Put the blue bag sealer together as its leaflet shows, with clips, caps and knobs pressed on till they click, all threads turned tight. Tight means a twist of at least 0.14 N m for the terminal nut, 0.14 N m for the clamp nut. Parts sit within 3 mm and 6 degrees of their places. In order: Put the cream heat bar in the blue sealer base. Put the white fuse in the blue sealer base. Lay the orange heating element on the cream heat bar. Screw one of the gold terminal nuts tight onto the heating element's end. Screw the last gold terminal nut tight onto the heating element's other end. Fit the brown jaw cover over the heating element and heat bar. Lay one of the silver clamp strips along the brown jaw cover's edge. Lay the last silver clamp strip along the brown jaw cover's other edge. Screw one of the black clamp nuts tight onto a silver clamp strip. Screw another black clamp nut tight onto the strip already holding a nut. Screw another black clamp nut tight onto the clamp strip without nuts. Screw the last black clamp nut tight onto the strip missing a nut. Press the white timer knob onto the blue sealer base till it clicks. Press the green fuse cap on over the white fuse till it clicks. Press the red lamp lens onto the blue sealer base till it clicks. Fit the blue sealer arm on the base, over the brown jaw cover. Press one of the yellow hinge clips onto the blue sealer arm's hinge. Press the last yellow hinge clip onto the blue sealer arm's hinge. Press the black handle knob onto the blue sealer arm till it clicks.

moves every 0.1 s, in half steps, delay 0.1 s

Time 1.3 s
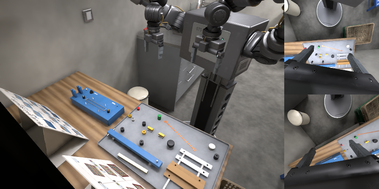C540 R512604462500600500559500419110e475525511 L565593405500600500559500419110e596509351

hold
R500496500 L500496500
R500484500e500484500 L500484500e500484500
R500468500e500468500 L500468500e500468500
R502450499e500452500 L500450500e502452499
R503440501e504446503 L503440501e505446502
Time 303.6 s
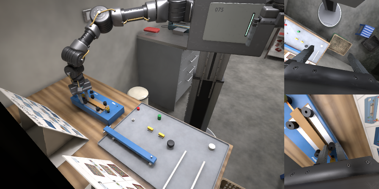C540 R410659426500600500422500438026e447555463 L613565393500600500596500471110e671481369

hold
R500500500
R500500500500502500489
hold
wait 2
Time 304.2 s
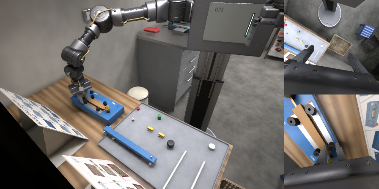C540 R410659426500600500424500435020e447555463 L613565393500600500596500471110e671481369

R500500500500508500500
R500500500500546500492
R500500500500590500500
R500500500500620500500
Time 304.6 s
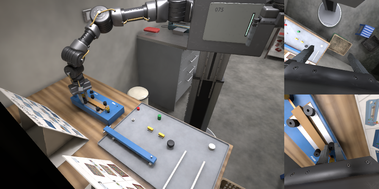C540 R410659426500600500418500442019e447555463 L613565393500600500596500471110e671481369

R500500500500630500500
R500500500500632500500
R500500500500630500500e499508503
R498500501500632500500
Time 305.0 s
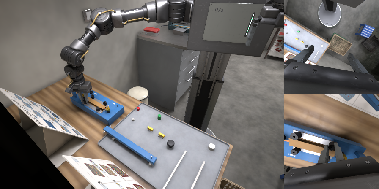C540 R410659426500600500402500518019e447558464 L613565393500600500596500471110e671481369

R498500501500632500500
R498500501500632500500
R498500501500630500500
R498498501500630500500
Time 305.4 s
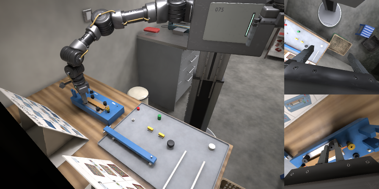C540 R410659426500600500449500586019e447560465 L613565393500600500596500471110e671481369

R501498502500632500504
R501498502500632500500
R501498502500632500500e502504504
R501498502500632500500
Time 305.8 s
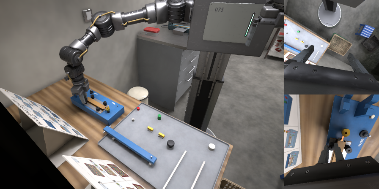C540 R410659426500600500529500596019e447562466 L613565393500600500596500471110e671481369

R501498502500632500500
R501498502499632498500
R501498502499630498500
R500498500499632498500
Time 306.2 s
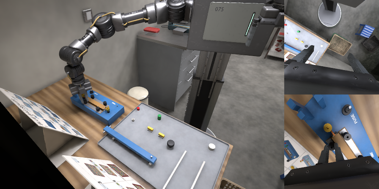C540 R410659426500600500591500541019e447563467 L613565393500600500596500471110e671481369

R500498500500632500500
R500498500500632500500
R500498500500630500500
R500498500500630500500e499502498
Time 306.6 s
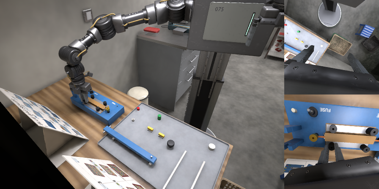C540 R410659426500600500591500459019e448566467 L613565393500600500596500471110e671481369

R500498500499630498500
R500498500499630498500
R500498500499624498510
R498498501500586500507
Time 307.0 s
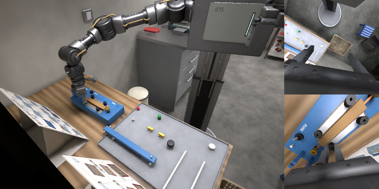C540 R410659426500600500530500405019e448567467 L613565393500600500596500471110e671481369

hold
R502498499500508500500
R502500499500492500500
R502500499500452500500
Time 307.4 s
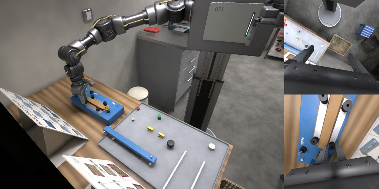C540 R410659427500600500492500400026e448568467 L613565393500600500596500471110e671481369

R502500499500406500500
R502500499500376500500
R501500502500368500500
R500498500500368500500
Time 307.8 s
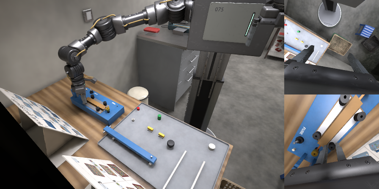C540 R410659426500600500540500408026e448567467 L613565393500600500596500471110e671481369

R500498500500368500500
R502500499500368500500
R500500500500368500500
R500500500500368500500e498484496
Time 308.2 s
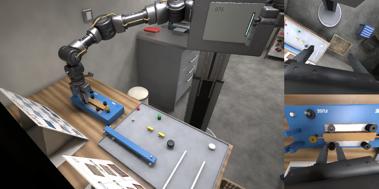C540 R410659426500600500595500470026e448565467 L613565393500600500596500471110e671481369

R500498500500368500500
R501498502500366500500
R501498502498368501500
R501500502498368501500
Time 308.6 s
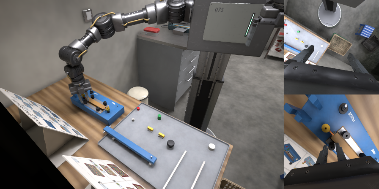C540 R410659426501600500585499552026e447563466 L613565393500600500596500471110e671481369

R500500500498368501500
R498500501501368502500
R500500500501368502500
R500500500500368500500
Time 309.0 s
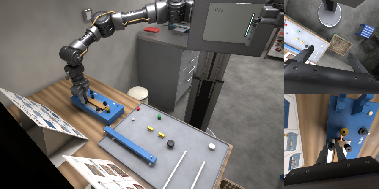C540 R410659427500600500516500599026e447561466 L613565393500600500596500471110e671481369

R500500500500368500500e498486492
R500500500500368500500
R502498499498368501500
R500500500498366501500
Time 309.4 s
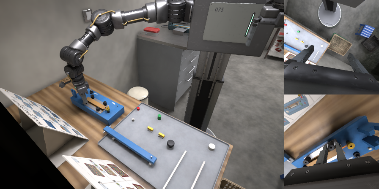C540 R410659427500600500436500577026e447559465 L613565393500600500596500471110e671481369

R500498500500376500500
R500500500500416500500
R500500500500462500500
R500500500
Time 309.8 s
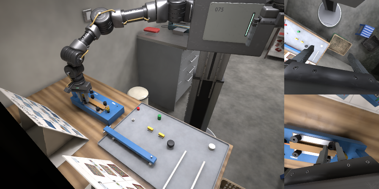C540 R410659427500600500401500511026e447557464 L613565393500600500596500471110e671481369

hold
R502498499500500500500
R502498499500500500474
hold
R500500500
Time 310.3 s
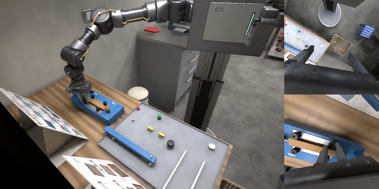C540 R410659426500600500400500507026e447557464 L613565393500600500596500471110e671481369

hold
hold
hold
R500500500500526500500
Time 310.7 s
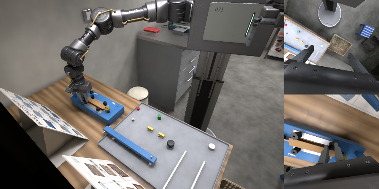C540 R410659426500600500400500507019e447557464 L613565393500600500596500471110e671481369

R500500500500572500500
R500500500500610500500
R498500501500628500500
R498500501500634500500e502504504
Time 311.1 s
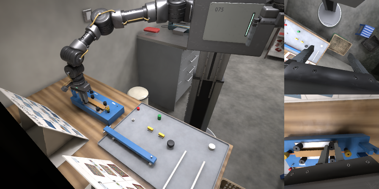C540 R410659426500600500415500552019e447558465 L613565393500600500596500471110e671481369

R498500501500634500500
R498500501500634500500
R498500501500634500500
R498500501500632500500
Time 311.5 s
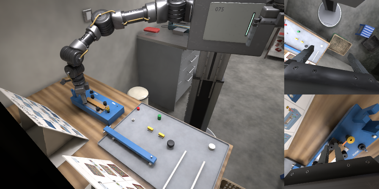C540 R410659426500600500485500599019e447560465 L613565393500600500596500471110e671481369

R499500503500632500500
R499500503500634500500
R499500503500634500500
R499500503499634498500
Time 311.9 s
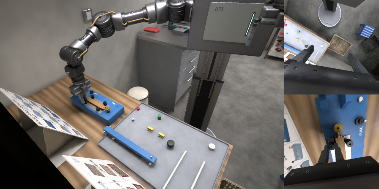C540 R410659426500600500564500577019e447562466 L613565393500600500596500471110e671481369

R499500503499634498500
R499500503499634498500
R501500502502632499500e500506496
R501500502502608499500
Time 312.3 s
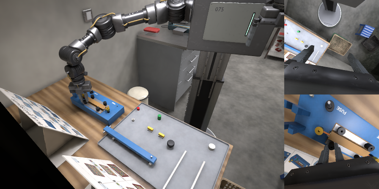C540 R410659426500600499600500500019e448565467 L613565393500600500596500471110e671481369

R501500502501562497500
hold
hold
R501500502500500500500
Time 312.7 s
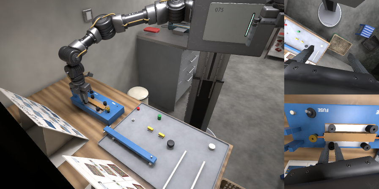C540 R410659426500600500593500463019e448565467 L613565393500600500596500471110e671481369

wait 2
R501498502500526500500
R501498502500554500500
R501498502500574500500
R501498502500574500500
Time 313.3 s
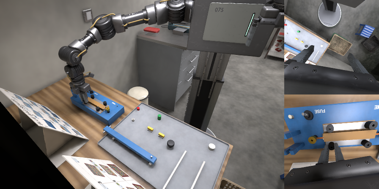C540 R410659426500600500586500450019e448565467 L613565393500600500596500471110e671481369

R501498502499552498500
hold
hold
hold
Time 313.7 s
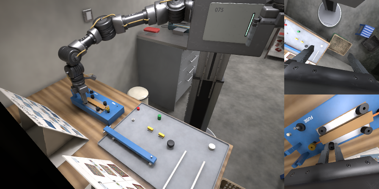C540 R410659426500600500564500423019e448566467 L613565393500600500596500471110e671481369

R501498502500500500511
hold
hold
R502500499
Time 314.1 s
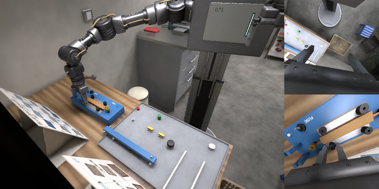C540 R410659427500600500564500423030e448566467 L613565393500600500596500471110e671481369

hold
hold
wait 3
R501500497
hold
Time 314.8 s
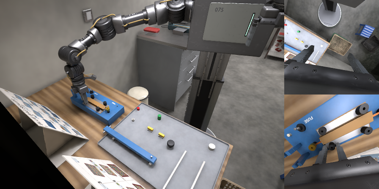C540 R410659426500600500564500423030e448566467 L613565393500600500596500471110e671481369

hold
hold
hold
R501488502
R504478500500500500515
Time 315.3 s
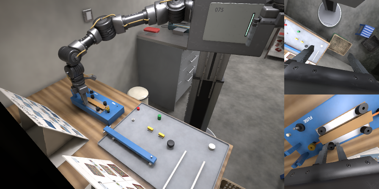C540 R410659426500600500564500423030e448567467 L613565393500600500596500471110e671481369

R527472491500492500500
R556474478500482500500
R593478462500470500500
R615484453500462500500
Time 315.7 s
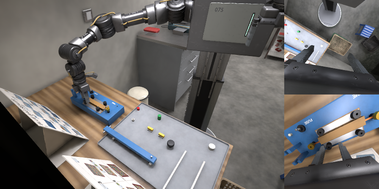C540 R414655424500600500568500427045e447564470 L613565393500600500596500471110e671481369

R632490447500458500500
R637494446499456498500e501502479
R637498444499456498500e502502465
R636500445501454497500e505504448
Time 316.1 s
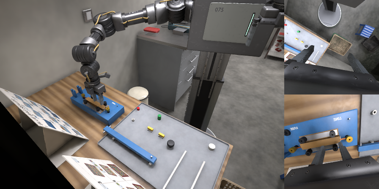C540 R437653415499600500584500446045e447564471 L613565393500600500596500471110e671481369

R637502444502456499500e507500434
R636502445500456500500e510492419
R634504446499456498500e516486407
R635504447499456498500e524488396
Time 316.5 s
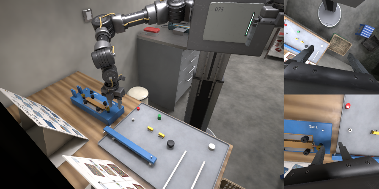C540 R462653405499600500596500472045e448564459 L613565393500600500596500471110e671481369

R637504446502456499500e532488385
R634504446500456500500e542492380
R634506446500456500500e554494376
R632508447500456500500e564496378
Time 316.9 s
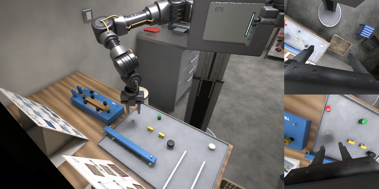C540 R487654394500600500600500501045e454561439 L613565393500600500596500471110e671481369

R637508446501456497500e575502379
R634510446499458498500
R633510448500458500500e594508389
R633512448500456500500e608496389
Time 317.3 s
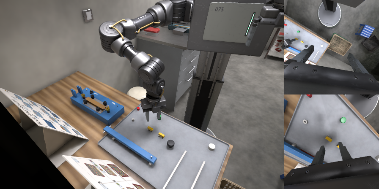C540 R512655384500600500596500529045e467562416 L613565393500600500596500471110e671481369

R634512446500456500500e614496397
R634514446500456500500e618504411
R634516446500456500500
R632518447500456500500
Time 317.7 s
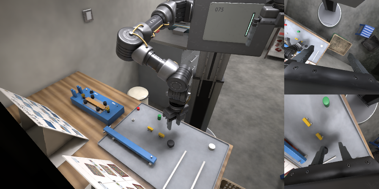C540 R537658374500600500584500554045e488562397 L613565393500600500596500471110e671481369

R632522447499456498500
R629524448499458498500
R620528453497462499500e628516464
R608532456498466501500e621522477
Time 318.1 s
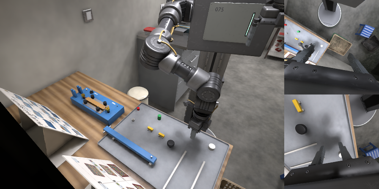C540 R561662364500600501565499576045e511566386 L613565393500600500596500471110e671481369

R579534466498474501500
R550534479500484500500
R522524491499492498500
hold
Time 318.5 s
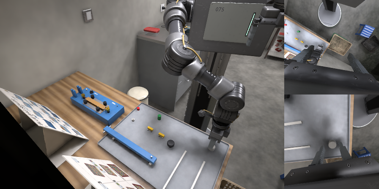C540 R578668357500600501551500586045e531570382 L613565393500600500596500471110e671481369

R500502500
R500500500498500501500
hold
hold
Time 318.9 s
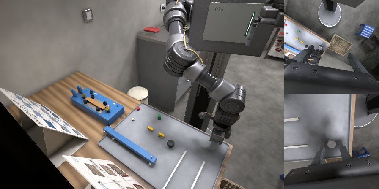C540 R579670357500600500549500587045e532571383 L613565393500600500596500471110e671481369

R500506500
R498514501
R498528501
R498534501
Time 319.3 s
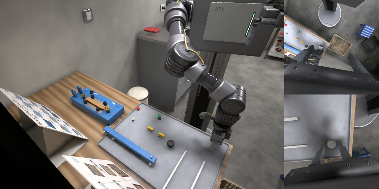C540 R579671357500600500549500587045e532572383 L613565393500600500596500471110e671481369

R500528500
hold
hold
R500498500500500500460
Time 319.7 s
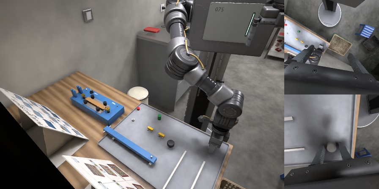C540 R579676357500600500549500587045e534575384 L613565393500600500596500471110e671481369

R500498500500500500460
R500500500500500500460
R500500500500500500460
R500500500500500500470
hold
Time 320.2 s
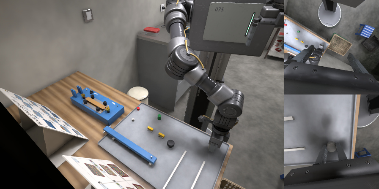C540 R579676357500600500549500587029e534575384 L613565393500600500596500471110e671481369

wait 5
R499500503
hold
hold
hold
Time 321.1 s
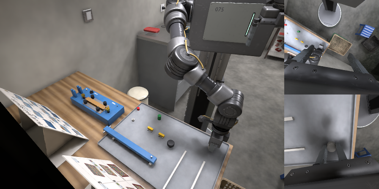C540 R579676357500600500549500587029e533575384 L613565393500600500596500471110e671481369

R500496500
R495488503
R475474513
R446464527
R413462546
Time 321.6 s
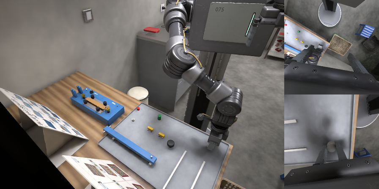C540 R576673358500600499549501587029e531574383 L613565393500600500596500471110e671481369

R389462559e372470522
R374466566e364466533
R371470568e365464544
R369474569
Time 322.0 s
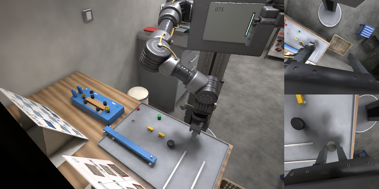C540 R556666369500600499549501587029e509568387 L613565393500600500596500471110e671481369

R371474568
R367476570
R367478570
R366480568e386472598
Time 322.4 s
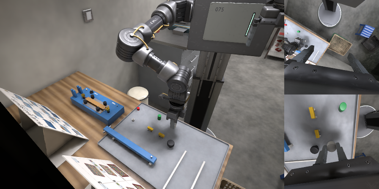C540 R531661382500600499549501587029e484563399 L613565393500600500596500471110e671481369

R369482569e398468603
R369482569
R371482568
R369484569
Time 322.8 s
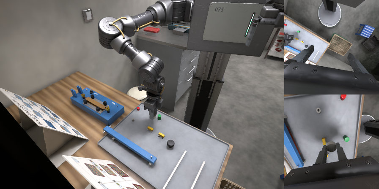C540 R507657394500600499549500587029e464557419 L613565393500600500596500471110e671481369

R369488569
R367490570e445478635
R370492566e458476629
R372494565
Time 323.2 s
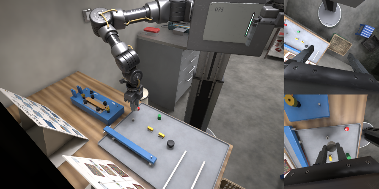C540 R482655407500600500549500587029e451554445 L613565393500600500596500471110e671481369

R380500561
R403508552
R429516536
R463520519
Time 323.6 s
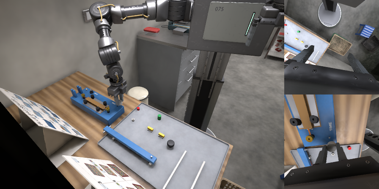C540 R461656418500600500549500587029e446552465 L613565393500600500596500471110e671481368

R485520505
hold
R502506499
hold
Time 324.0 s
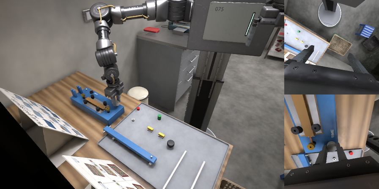C540 R458659420500600500549500587029e446553468 L613565393500600500596500471110e671481368

hold
hold
hold
hold
hold
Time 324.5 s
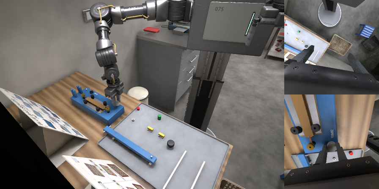C540 R458659420500600500549500587029e446553468 L613565393500600500596500471110e671481369

R500500500
R499502498
R499506498
R500508500
R500510500
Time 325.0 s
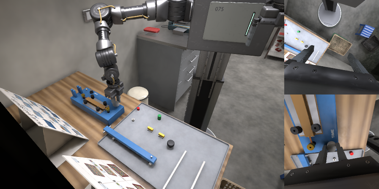C540 R458660419500600500549500587029e446553467 L613565393500600500596500471110e671481369

R500510500
R500512500
R500510500
hold
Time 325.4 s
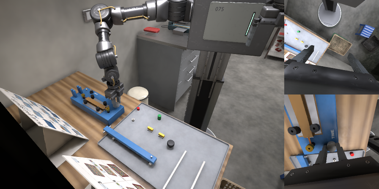C540 R458662419500600500549500587029e446554466 L613565393500600500596500471110e671481369

hold
hold
R501506502
R500510500
R500512500
